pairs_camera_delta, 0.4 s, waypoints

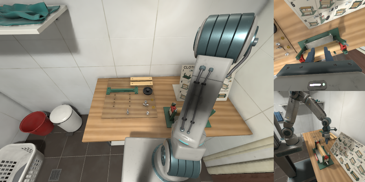R 389 17 715, 1 62 79, 97 19 -16, 32. Base. Camera 1567, 0 -62 -78

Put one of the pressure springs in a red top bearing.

position x=-137 y=-23 z=+53 rotation rx=+0.0 ry=-0.7 rz=-0.1
